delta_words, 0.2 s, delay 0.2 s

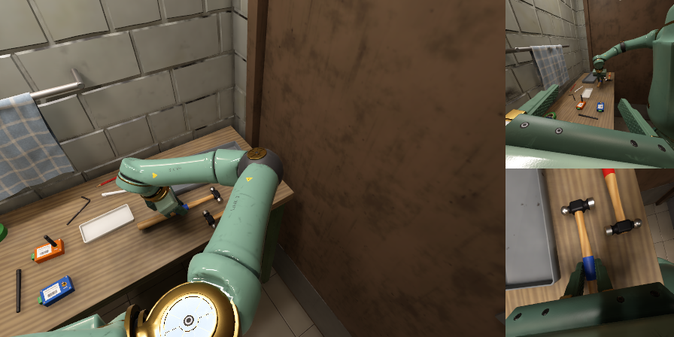R -187 677 451, 29 93 21, 54 2 -84, 20. L -648 449 40, 65 7 76, 70 33 -63, 110. Base. Camera 705, 3 74 67, 100 -3 0

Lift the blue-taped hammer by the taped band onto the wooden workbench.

R down 11 near 1 tipright 1 close 19 L right 1 near 1 tipaway 0 B500500500
